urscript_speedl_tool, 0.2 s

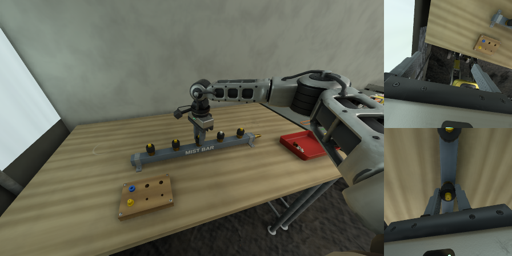R 30 345 420, 0 100 0, -50 0 87, 30. L -398 43 128, 0 100 0, 94 0 35, 110. Base. Head -20 34. Camera 417, 0 57 82, 100 0 0

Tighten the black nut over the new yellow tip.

speedl(in_tool([0.000, 0.000, 0.000, 0.00, 0.00, 0.00]), a=5) # right
rq_move(206) # right
speedl(in_tool([0.000, 0.000, 0.000, 0.00, 0.00, 0.00]), a=5) # left
rq_move(0) # left
set_base([0.000, 0.000, 0.00])
set_head([0.00, 0.00])
